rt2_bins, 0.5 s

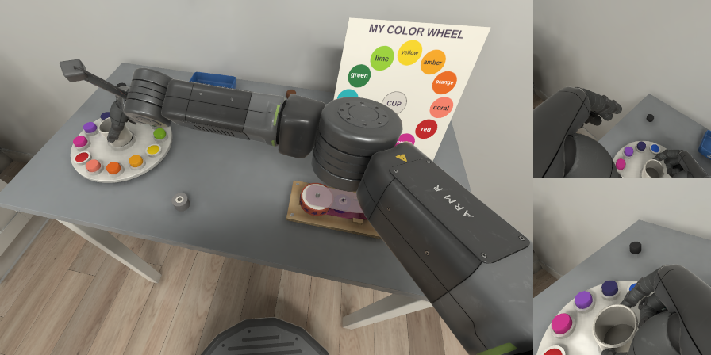R 577 294 56, -6 64 -76, 100 9 0, 28, tips 14 17 124, 15 75 125, 6 45 63, -10 43 56, -22 42 51. L 456 374 298, 45 -55 -70, -77 -64 0, 96, tips 15 12 123, 21 -106 124, 4 -106 125, -13 -107 122, -28 -104 102. Base. Camera 151 -2 455, 57 -5 -82, -7 -100 1

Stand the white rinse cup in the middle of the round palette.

0 128 127 123 140 128 128 221 128 128 128 128 128 128 128 128 128 128 128 128 128 128 128 128 128 128 128 128 128 0 128 128 128 128 128 128 128 128 128 128 128 128 128 128 128 128 128 128
